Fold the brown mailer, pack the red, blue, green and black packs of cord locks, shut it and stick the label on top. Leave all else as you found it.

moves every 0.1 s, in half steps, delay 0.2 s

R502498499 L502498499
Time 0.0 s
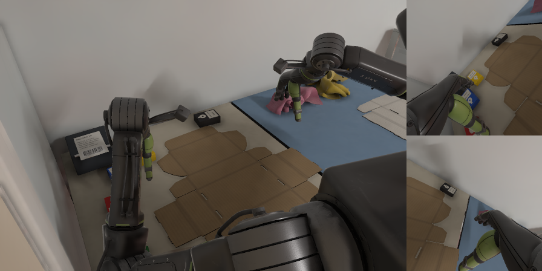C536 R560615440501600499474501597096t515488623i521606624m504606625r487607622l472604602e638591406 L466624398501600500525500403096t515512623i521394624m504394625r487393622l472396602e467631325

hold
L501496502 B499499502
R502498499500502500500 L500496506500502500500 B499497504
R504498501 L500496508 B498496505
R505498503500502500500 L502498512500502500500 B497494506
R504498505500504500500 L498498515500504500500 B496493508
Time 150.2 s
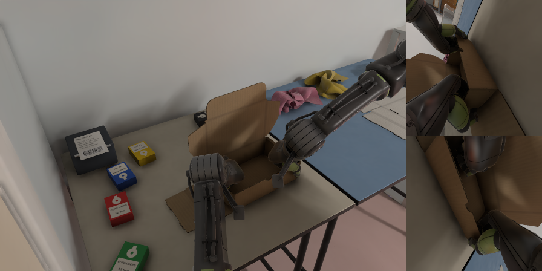C536 R561646406553583519437524574000t515539624i517554624m506545563r490543556l478542551e616568407 L512652399470588536421498439000t512467609i520453605m507454563r490457555l478458550e509631299

R504500499i501494498
R503500497t499506499
Rt499506498
Ri501493497
hold
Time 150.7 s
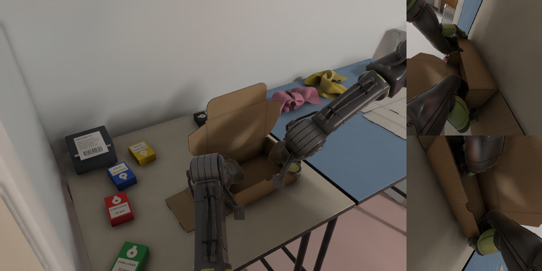C536 R561646406553583519437524574000t515539624i517554624m506545563r490543556l478542551e616568407 L512652400470588536421498439000t511467609i520453605m507454563r490457555l478458550e509631299

hold
Lt504484491i502509494r500501501l500500501
Ri501494498 Lt504485492i502508494m500501500
Rt499502499i500498499 Lt501495498i500503498r500500501
Rt500499500i500501500 Lt500501500i500499500m500500501r500499500l500500499
L500502500t500503499i499497501m500500501
Lt501505499i499494502m500501500
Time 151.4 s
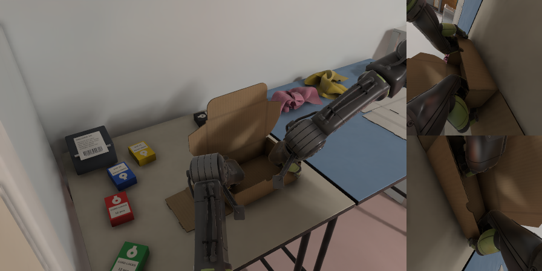C536 R561646406553583519437524574000t515538624i517554624m506545563r490543556l478542551e616568407 L512652400470588536421498439000t511468609i521454605m507454563r490457555l478458551e509631299

Lt504504500i498490502m500500502r500501502l501501504
Lt506501498i498491501m500501506r500502506l501501503
Lt506498498r500503511l501502506
Rt500497500i500503500 Lt505500497i499495500r500502509l501501502
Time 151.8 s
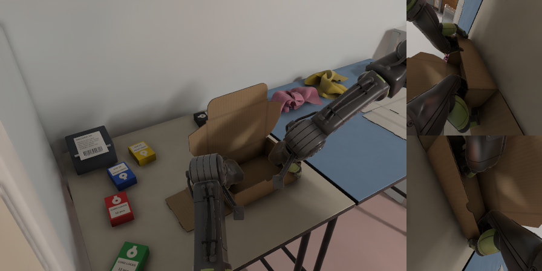C536 R561646406553583518437524574000t515537624i517555624m506545563r490543556l478542551e616568407 L512652400470588536421499439008t513473609i519446607m507454565r490457556l478459552e509631299

R502496501 Lt504500497m500500502r499502511l501502503
R500492500t500493500i499506500 Lt503502498i499495500m500500502r499501509l501501503
R498480499t500493500i499507501m500501503r500499502l500500503 Lt502503499r500501507
R493468498501500502500t500492500i499508501m500499507r500498506l500499504 L504496499t501505500i500496501m500500502
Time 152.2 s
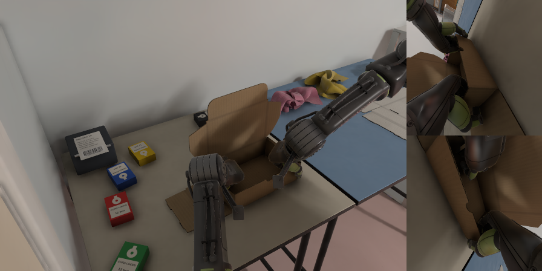C536 R561645406553583518437524574003t515534624i517558624m506545563r490543556l478542551e616568407 L512652400470588536421498439011t519473605i518439607m507455571r490460569l479462557e509631299

R485460500498496507500t500491500i499510501m500498508r500499504l501498506 L504486499t500504500i500497500r500500504l500499501
R482460503493492512500t500494501m500499504r500497504 L501470498t499505500i499496500m500501501r500500501
R481468508488486521500t500492501i500509501m500500502r500498504l500500502 L501444496t498502501i499497500m500502502r500500497
R479476513485484526500m500500502l500500502 L497424490t497503501i499493500r500501494
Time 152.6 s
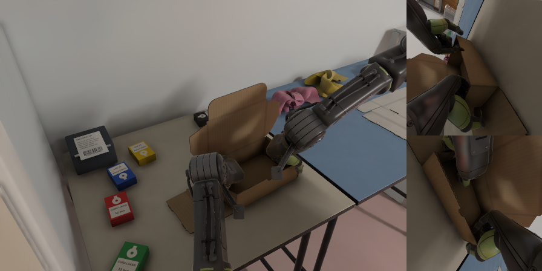C536 R558639406550585519435523572017t515524624i515568625m506544570r490541561l478540556e617565407 L512651399471589536421499439018t519478605i518435608m507455573r490460574l479461559e509631299

R479480513485482526500t500492500i500509500m500500504e544496522 L487420477498500499500t498500501r500501496
R479484513485482527500t500496500i500503500r500501502 L475432466496500495500t499502501i499493500r500500498
R476482511485482527500t500491500i500508500 L461456462490498488500r500500498
R477482513485482527500t500495500i500504500l501499501 L450480465486496481500
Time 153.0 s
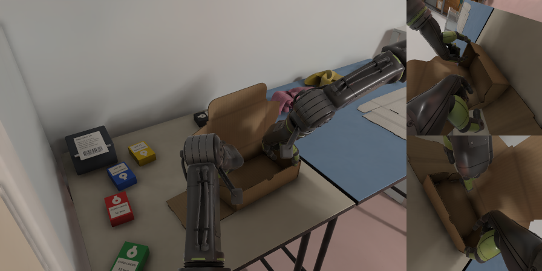C536 R552635408532594514423517561030t515516625i515578625m506544573r490539564l478540559e625564411 L510636396471589535421499439023t516480606i517427608m507457574r490461569l479461559e505626300

R479482513484480528500t500491500i500509500 L445498471482494476500r500500498
R481488512485482526500t500496500i500504500 L444506473479494473500t499504501i499496501r500499499
R485502511488486522500t500493500i500507500 L444508473477494472500
R488518508491490517500 L444508473479496473500
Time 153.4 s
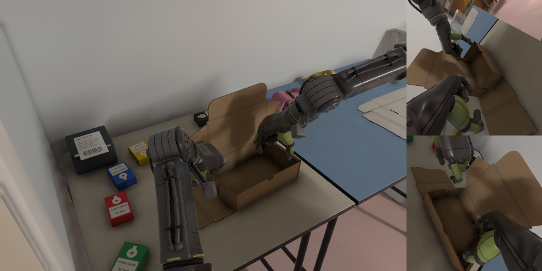C536 R545631411508600505412505547043t515507625i515587626m506544574r490540566l479539560e637568416 L498634388487597522423504436028t516483607i516423608m507457574r490461567l479461559e500619299

R494540506495494510500 L451508477482496476500
R499558502 L461506483486496481500
R502560499e494530500 L480504489490498488500
R504552499 L493500496
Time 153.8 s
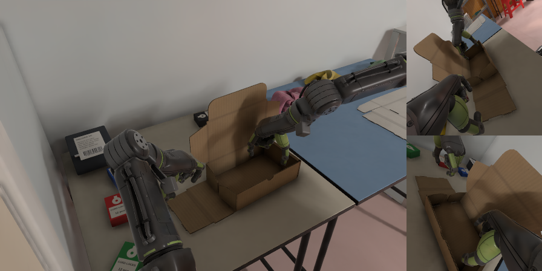C536 R543638412500600501410500543050t515503625i515591626m506544574r490540566l479539560e639574418 L488636383503600509426508433032t516486608i516420609m507457574r490460567l479461559e499615302

R504540499 L499498498498500501500
R504534499
R502528499
R502526499
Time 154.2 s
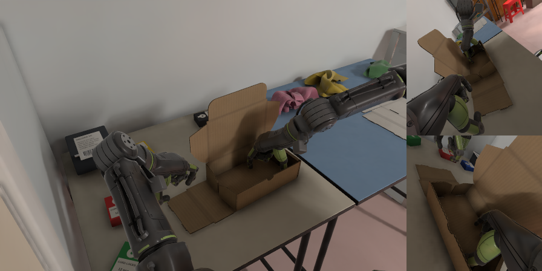C536 R543648412500600501410500543050t515503625i515591626m506544574r490540566l479539560e638580418 L486636382506600506427508432032t516486608i516420609m507457574r490460567l479461559e498613304

R504530499t501501500
R506534500
R508536500500500500500t502503500i500501500
Ri500502500
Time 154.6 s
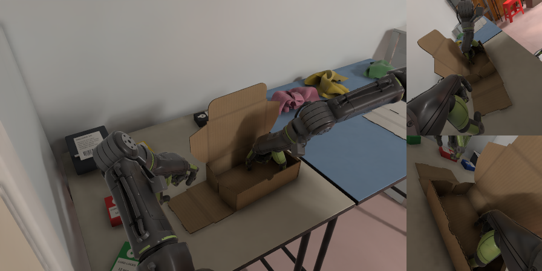C536 R542650412500600501410499543052t513500624i515590625m506544574r490540566l479539560e637582417 L486636382506600506427508432032t516486608i516420609m507457574r490460567l479461559e498613304

Rt503505501
Ri501502500
Rt504506501i501503500 L501502502
L502514499500498500500
Rt504507501i501503500 L504530499
Rt504507501i501503500 L505550496500496500500
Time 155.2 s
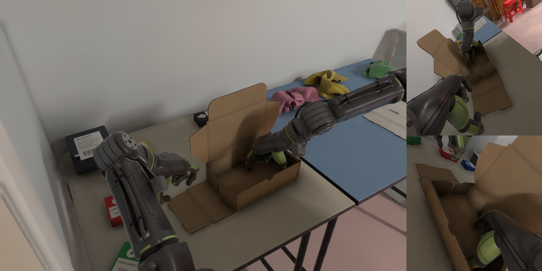C536 R542650412499600500409499542053t513500624i515590625m506544574r490540566l479539560e637582417 L486637382506600506427508432032t516486608i516420609m507457574r490460567l479461559e498613305

Rt505507502i501503500 L505564496500496500500
Rt505508502 L503562497499496498500
Ri501503500 L504550499
Rt505508501 L502534501
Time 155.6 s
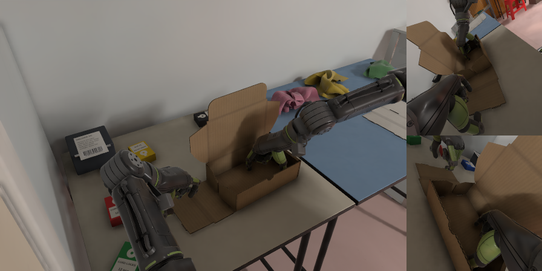C536 R542650412500600500409500542052t514500624i515591626m506544574r490540566l479539560e637582417 L487648381506600506429508430032t516486608i516420609m507457574r490460567l479461559e500618301

Rt502505500i500498500 L501520502
Rt501508501i500493501m500500497r500501498l500500498
Rt501511501i500490501r500500497l501500497 L501508502498500501500t500500501
Rt502509501i501492501m500500497r500500497
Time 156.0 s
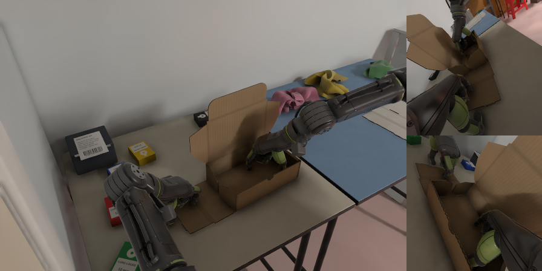C536 R543650412500600500409500542052t514500624i515591625m506544574r490540566l479539560e637582417 L488653380506600507429509430032t516485607i516420609m507457574r490460567l479461559e501621300

Rt502510501m500500497r500500497l501500497
Rt502513501i501490500m500500497r500500497
Rm500500497r500500497l500500498 L504506505t500501502
Rm500500497r500500497l500500498 L509506508
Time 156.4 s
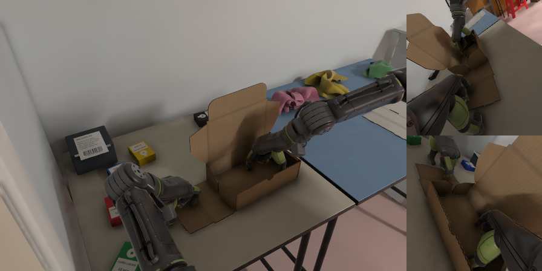C536 R542650412499600500409499542052t513500624i514590626m506544570r490540562l479539556e637582417 L488653380506600506429508430031t516485607i516420609m507457574r490460567l479461559e501620300

Rt503512501i502491501m500500497l500501498 L514506512
Rt503510501i502493501m500500497r500501498l500501498 L519506513
Rt502508501i501495501m500500497 L516508512
Rt502508501m500500499r500502499l500501499 L513508509
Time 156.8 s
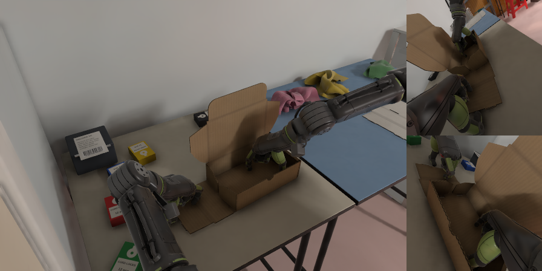C536 R542650412500600500409499542052t513500624i514589626m506544566r490540559l479540553e637582417 L489653382505600506429508430032t515486608i516420609m507457574r490460567l479461559e502621301

Rt502509501i501495500l500501500 L511508507
Rt503511501i502493500l500501500
Rt503512501i502492500m500501499r499501499l500501499
Rt502511501i501493501 Lt501498500
Rt502508501i501496501 L509508508
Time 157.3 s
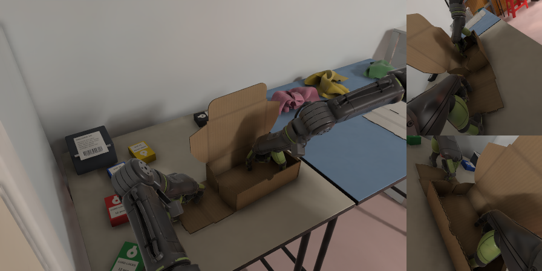C536 R542650412500600500409499542052t513499624i514589625m506544564r490542558l478541552e637582417 L490653382505600506430508429034t515487609i516420609m507457574r490460567l479461559e502621301

Rt502506501i501498501m500499502r500499501l501499501 L511502507t502497500
Rm500499503r500499503l501499502 L514494510
Rt502509501i501495500 L516480512t502496499
Rt502511501i501493500r500501500 L521464514501500498500t502495498
Rt503513501i502493500m500500498r500501498l500501499 L527454519503500497500t503493497
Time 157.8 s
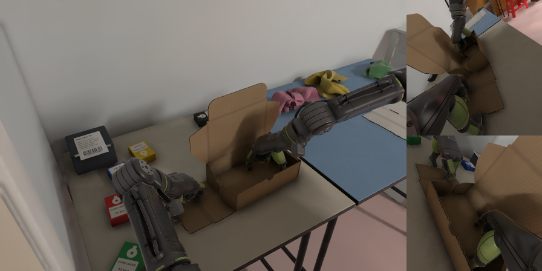C536 R542650412499600501409499542052t513499624i514589626m506544565r490542558l479541553e637582417 L491652383505600506430507429035t514489610i516420609m507457574r490460567l479461559e502621301

Rt503511501i502494501l500501498 L534454523505500494500t502495500i500501500
Rt503509501i502497501l500500499 L542462527505500494500t501492499i500504499m500500499r500500499
Rt503507501i502498501m500500501r500500501l501499501 L547472530506500492500i500505499m500500497r500500497l500500498
Ri501499500m500500503r500499502l501499502 L545486532509500489500
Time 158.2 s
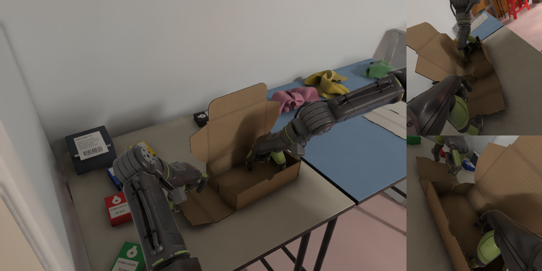C536 R542650412499600501409499543053t512499624i514589625m506544565r490542558l478541552e638582418 L493644384506600507430509429037t514490611i516421609m507457574r490460567l479461559e501619303

Rt502507501i501497500r500499502 L540502529514498485500t503490497i501504498m500500497r500500497l500500497
Rt502507501i501496500 L532514522519496480500t502492497i501504498m500500497r500500497
Rt502506501 L522518516522494476500t501494499i501504499m500500497l501499498
Rt502505501i501498501m500500501r500500501l500500501 L517512514527494473500t501501500i499498501m500500504r500499503l500500502
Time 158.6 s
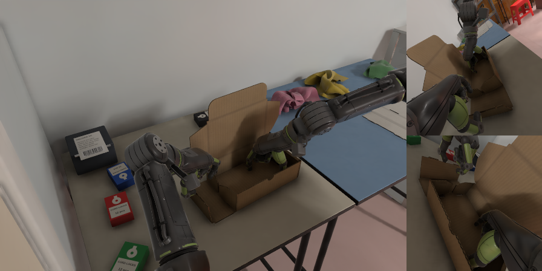C536 R543650412500600500410499543052t513500624i514590625m506544567r490542559l479540554e637582417 L502638390512598514431518430027t515483607i516426607m507457571r490460564l479461557e503621305

Rm500500502 L517508514528496475500l500500503
Rt502505500i501500500r500499502l500499502 L516508512521498481500l500500502
Rt502506501i501499500m500500502 L511508509513500488500i500501500l500501502
Rt502508501i501497500m500500501r500500501 L502508501500502500500t500497500i500504500m500500499l501501500
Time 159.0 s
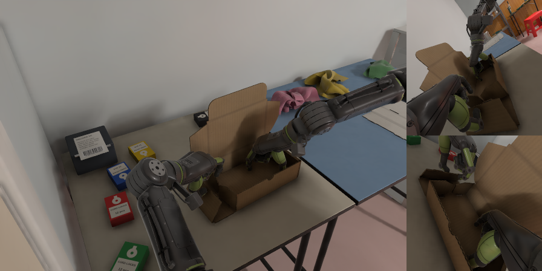C536 R542650412499600501409499543052t513499624i515589626m506544568r490541560l478540555e637582417 L506640393528591532439542433024t516480606i516426607m507457573r490460565l478460558e508629301

Rt502507501i501498500 L492506494487504512500t500495499i501506499m500500497r500500497l501500498
Rt502506501i501499500 L486506490477504522500t501494499i501506498
L484508488474504525500t501495499i501505498m500500497r500500497l501500497
Rt502505501i501500501r500500501 L483508486472506525500i500503500m500500497r500500497l500500498
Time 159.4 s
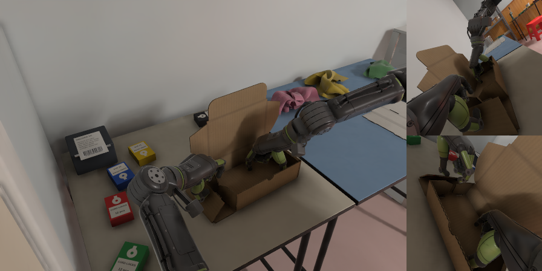C536 R542650412499600500409499543052t513499624i515589625m506544570r490541562l478539556e637582417 L507641393529590532439544434020t516478606i517430607m507457573r490459565l479461558e508630301

Rm500500501l501500501 L483508486472506525500t500499501i500501501m500500497l500499498
Rm500500502r500500502 L481508487474504525500t500499501i500501501r500499498
Rt502504501i501501500l500500501 L481508487479504521500t500498500i500502500
Rl500500501 L484506488490504509500t501496500i501503500r500499500
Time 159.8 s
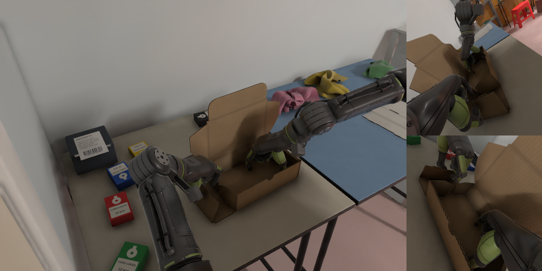C536 R542650412499600501409499542052t513499624i515589626m506544570r490541562l479539556e637582417 L503643389512598513430518431013t517474605i518434606m507457569r490459561l479460555e504623303

Rt502505501 L484502490501502498500t501496499i501504499
Rt502504501 L488500493508502491500t501495499i501504499m500499499r500500499
Rm500500501 L493500496509500489500t500495499i500504499
Rr500499501 L496500499506500492500t501495499i500504500l500500499
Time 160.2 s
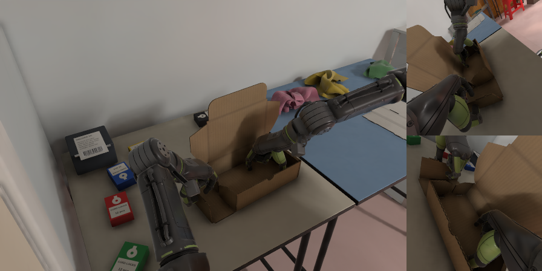C536 R542650412499600500409499542053t513499624i515589625m506544572r490541564l479539558e637582417 L499645386505600505427507432009t517471605i518437606m507457568r490459560l479460554e502620304

Rl500500501 L498500501t501494498i500504499m500500499
Lt501493498i501505499m500500499r499499499
Lt500502501i500502502m499501508r500501507l500501506
Li500501503
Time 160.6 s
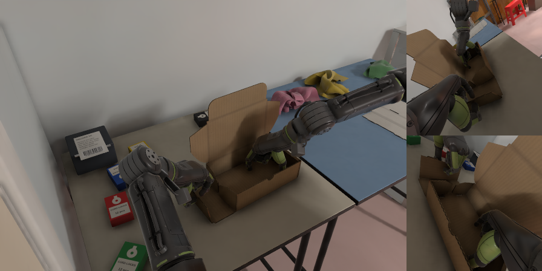C536 R542650412499600500410499543052t513499624i515589625m506544572r490540565l479539558e637582417 L498645385510599509428514432003t518467605i519442605m507455567r490459559l479460554e502621303

Li500502502
Lt500502501i500504501
Lt500500501i500501500m500499503
Lt500496499i500502498m500499502r500500499l501500499
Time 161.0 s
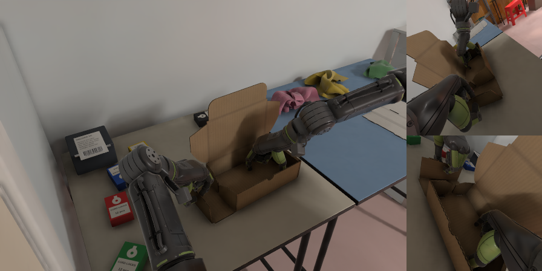C536 R542650412500600500410499543052t513499624i515590625m506544572r490540565l478539559e637582417 L498644385510599510428514433002t518468606i519445608m506457571r490460566l478461559e502621302

Lt500491497i501506496m500499499r500500497l501500497
Lt501488494i502509494m500500497
Lt501491496m500500497r500500497l500500497
Lt501491496i502509496m500500497r500500497
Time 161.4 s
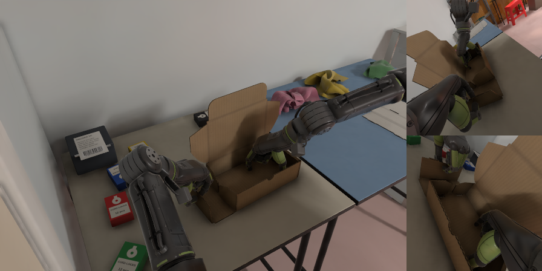C536 R542650412500600500410499543052t513499624i515589625m506544572r490540565l478539559e637582417 L498644385510599510428514432000t518464605i519448606m506457570r490460564l479461558e502621302

Lm500500497l500500498
Lm500500497r500500497l501499498
Lm500500497l501499498
Li502508495m500499498r500500497l500499498
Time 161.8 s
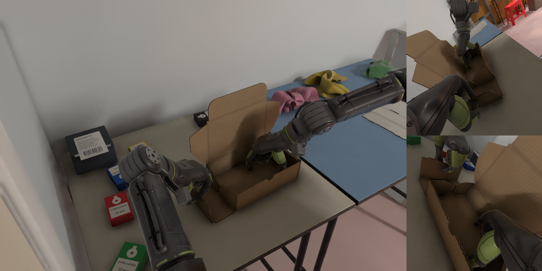C536 R542650412500600500410499543052t513499624i515589625m506544572r490540565l478539559e637582417 L498644385510599510427514433000t518463605i519449607m506457566r491460561l479461555e502621303

hold
L501504502t501489494i502510493m500499499r499499498l500499498
L503498503t502486492i503513491
L506488505499500502500t502485491l500499499
L511472509495500506500t502484491i503515490r500499499
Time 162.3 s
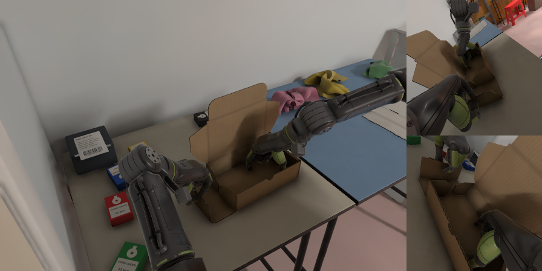C536 R542650412500600500410499543052t513499624i515589625m506544572r490540565l478539559e637582417 L498644385510599510427514433000t518463605i519449607m506456563r490460558l479459552e502621303

L516460512494498506500t502483490
L522456516492498507500
L527458521490500509500i504515488r500498499
L535464525489500512500
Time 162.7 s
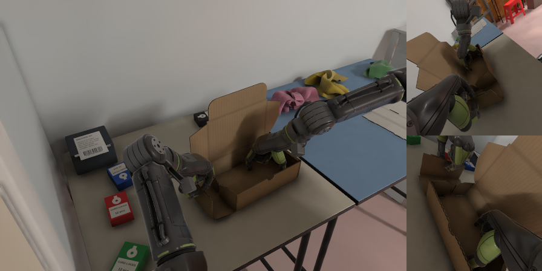C536 R542650412499600500409499543053t513499624i515589625m506544572r490540565l478539559e637582417 L500639386507600507427510432000t517463606i519449608m506455563r490458556l478458551e502619305

L538468528489498512500
L541476531487498512500
L543484531487500512500
L532492524490500509500
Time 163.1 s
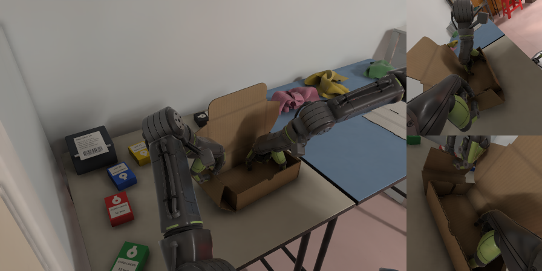C536 R542650412499600500409499543052t513499624i515589625m506544572r490540565l478539559e637582417 L506631390499600499427498432000t517463606i519449608m506455563r490457556l478458551e502614312

L517498514495498506500t502487493i503512491
L493504498503498497500t501496498i501505497
L475508487508500491500t500501500i500499500
L465512481509500489500t500503500i499497500
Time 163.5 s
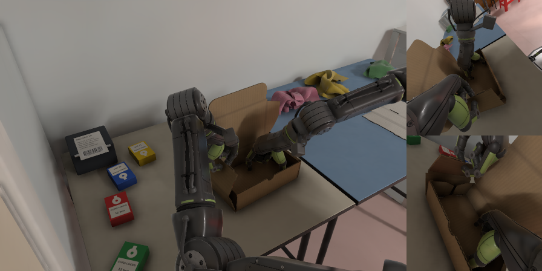C536 R542650412499600500409499543052t513499624i515589625m506544572r490540565l478539559e637582417 L512629394491599492427488432000t517463606i519449608m506455563r490457556l478458551e504611318

L469510480510500491500t500501500i500499500
L474504485508500493500t500502500i500498500
L483498491506500494500t500506500i499491500m500500502r500501501l500501501
L493482496t499514500i497482499m500501506r500501502l500500503
